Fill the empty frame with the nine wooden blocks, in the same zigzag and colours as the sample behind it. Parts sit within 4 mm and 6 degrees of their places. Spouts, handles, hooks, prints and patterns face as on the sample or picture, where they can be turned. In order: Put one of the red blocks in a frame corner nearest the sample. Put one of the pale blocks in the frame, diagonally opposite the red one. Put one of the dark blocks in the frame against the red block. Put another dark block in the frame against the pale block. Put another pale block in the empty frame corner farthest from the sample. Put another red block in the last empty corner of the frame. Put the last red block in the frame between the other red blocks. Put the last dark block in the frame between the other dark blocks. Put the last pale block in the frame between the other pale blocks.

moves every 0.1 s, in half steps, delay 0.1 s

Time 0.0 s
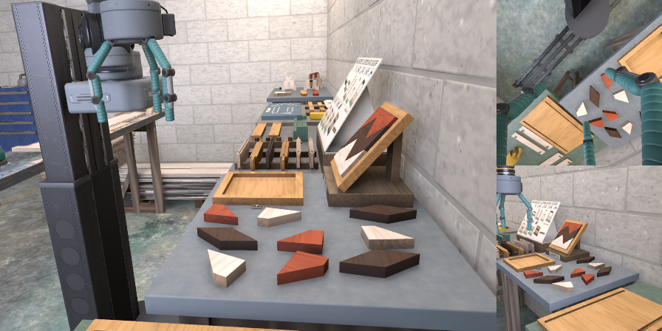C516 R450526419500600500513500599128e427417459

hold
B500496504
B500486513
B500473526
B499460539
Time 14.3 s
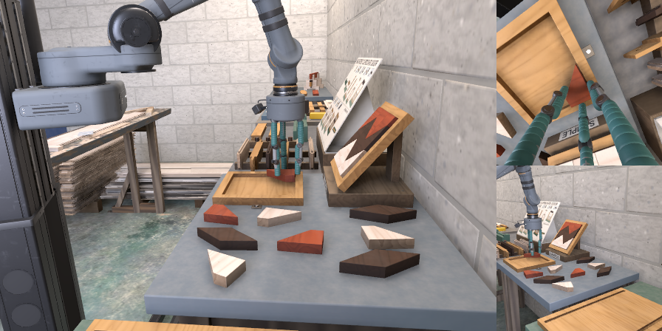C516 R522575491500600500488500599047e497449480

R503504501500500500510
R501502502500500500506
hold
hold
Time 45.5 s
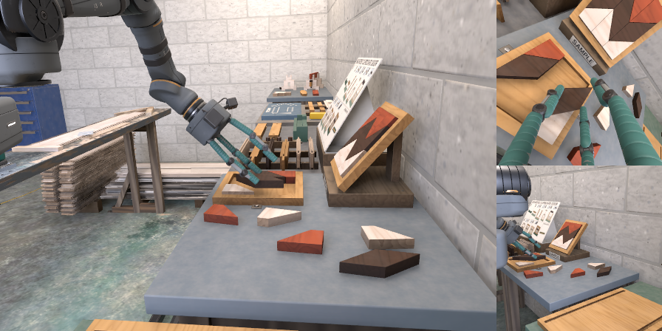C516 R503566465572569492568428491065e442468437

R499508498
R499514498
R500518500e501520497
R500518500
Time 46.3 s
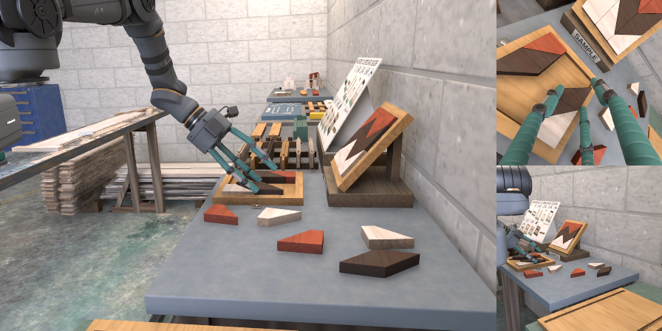C516 R503572464571569491569428491065e443472437

R499504498500500500510
R499502498499502503505
hold
R500500500500500500500
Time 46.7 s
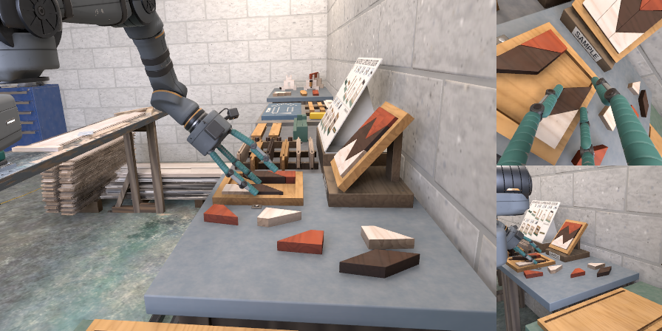C516 R503573464571570491569429490070e443473437

hold
hold
R500494500
R502484499
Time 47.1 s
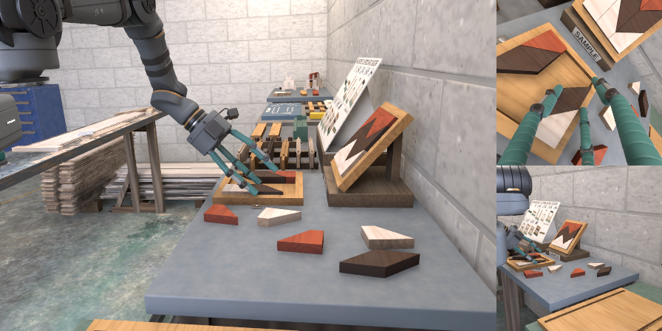C516 R503573464571570491569428490070e443473437

R505474493
R514470482500500500510
R530478465499498498500
R546488444498498496500
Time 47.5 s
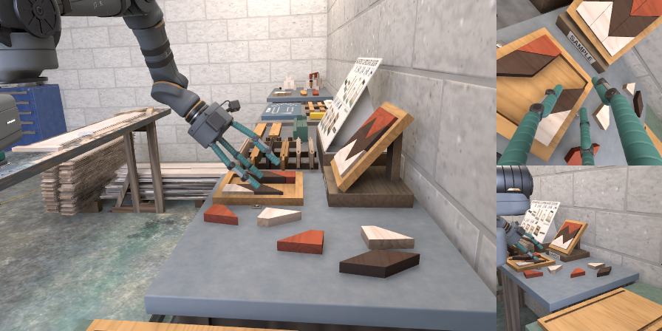C516 R505567461571570491569428491073e444469435

R558496427500496496500
R566498421500496496500
R569498417500496496500
R567500418500496496500
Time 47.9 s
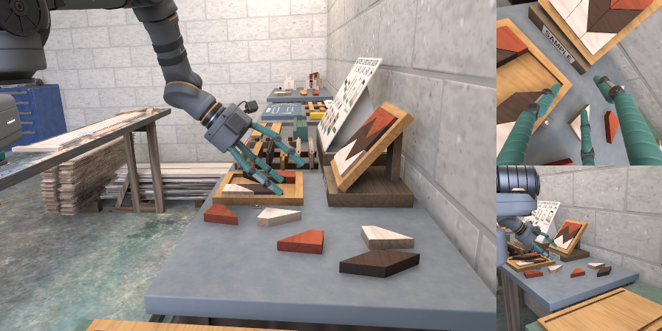C516 R518566445574567493567426493080e451466424

R567500418499496494500
R568500416499496494500
R569500417500496496500
R569500417500498496500
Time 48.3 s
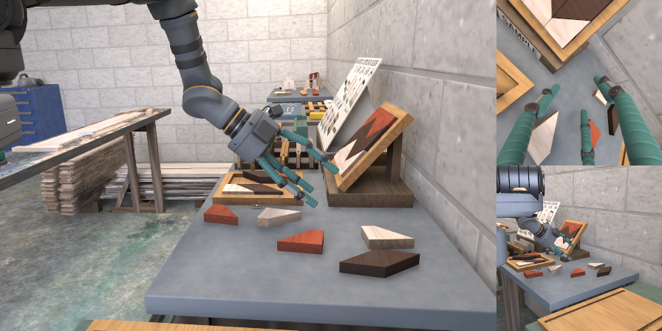C516 R533566427577564495564423495080e461467409

R566500421500496496500
R562500423500496496500e528520422
R553504432500498496500
R541508447500498496500
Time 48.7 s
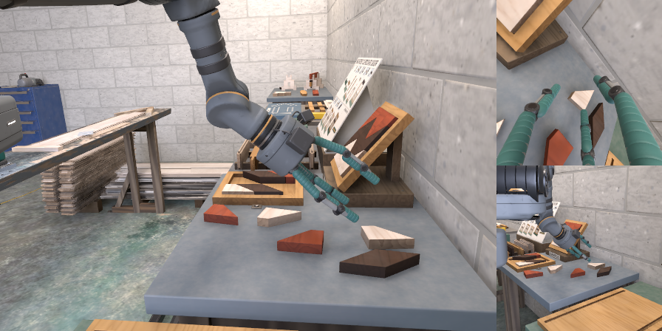C516 R548567410579562497562421497080e469469393

R527508469
R514506484
hold
hold
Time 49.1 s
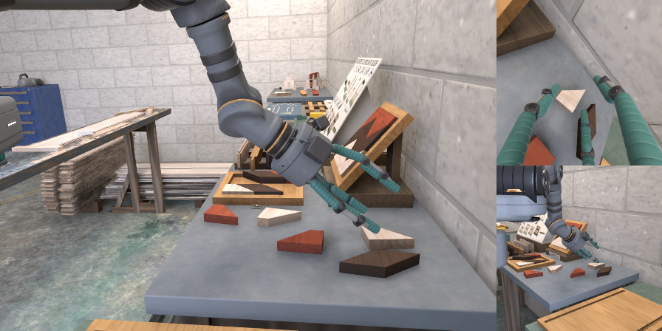C516 R553568404579561497561421497080e472472386

R500500500
hold
R500502500
R500508500499498498500
R500516500
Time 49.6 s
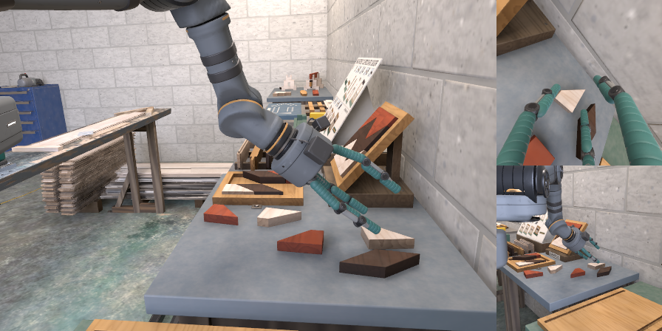C516 R553568404580560497560420498080e472473386

R501526497
R502530499501500497481
R500524500
R500512500
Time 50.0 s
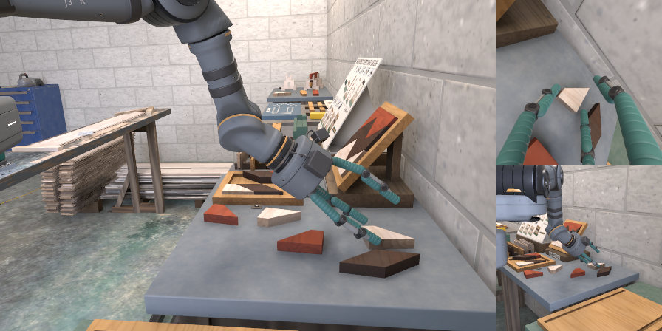C516 R553574403581559498559419498078e473478386

hold
hold
hold
hold
hold
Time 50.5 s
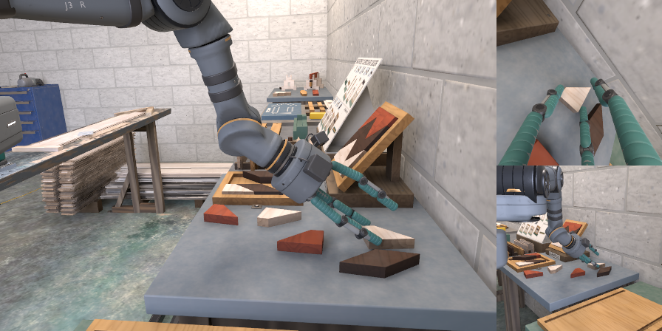C516 R553575403581559498559419498065e473479386

R500492500500500500507
R498482501
R497468504
R494458510
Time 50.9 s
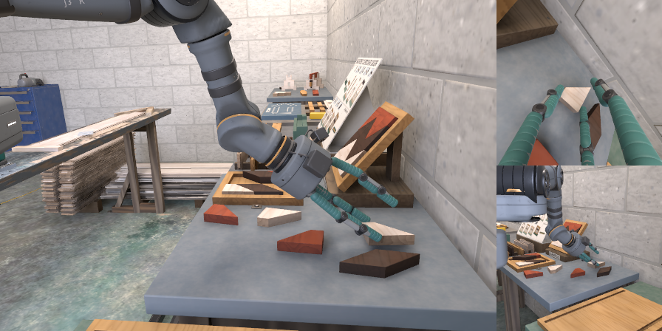C516 R553572404581559498559419498065e473478386

R482458527
R467468547500502500500
R455482567
R445494583498504501500
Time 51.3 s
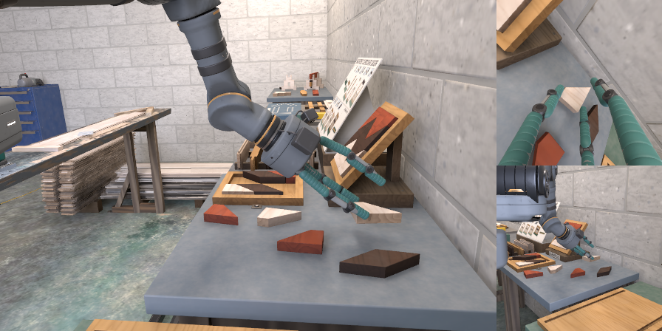C516 R548564411580559498559419497065e469470389

R438500588
R437500589500504500500
R438500588e457508572
R438500588500502500500e456510570
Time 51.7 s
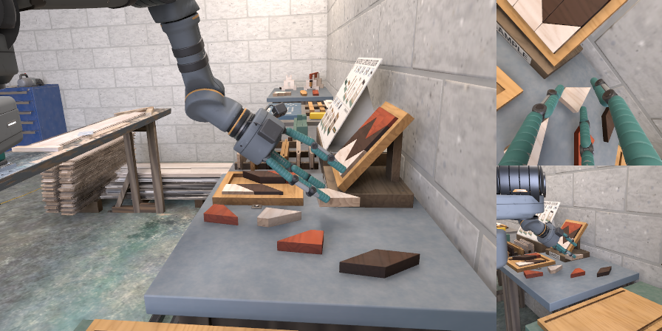C516 R534564430580559496559420496065e462468406

R438498588500502500500e456506570
R437498591500502500500e456508575
R437502589500502500500e456512573
R437500589500502500500
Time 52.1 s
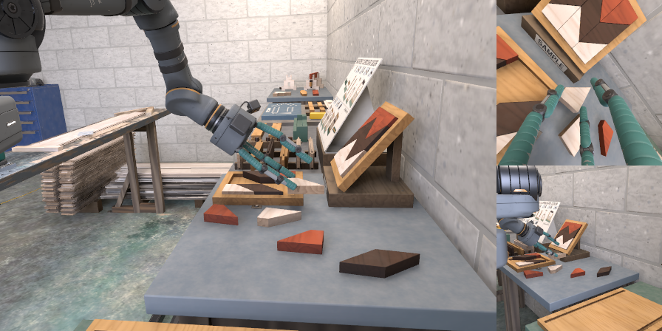C516 R520564449580559494559420495065e452470422

R438498588500504500500
R438500588
R437500589500502500500e452522557
R437500589
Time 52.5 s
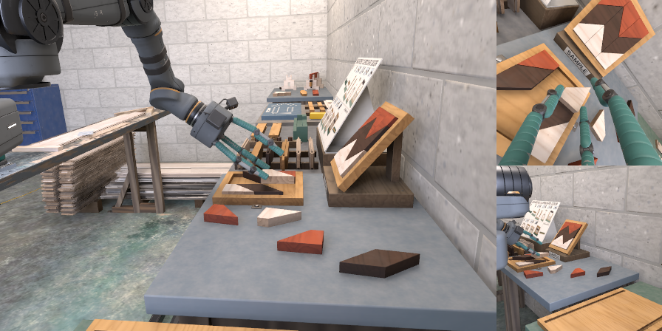C516 R506564469580560492559420494065e442473437

R440502587500502500500
R442504582
R450504571502500499500
R462508554502500499500
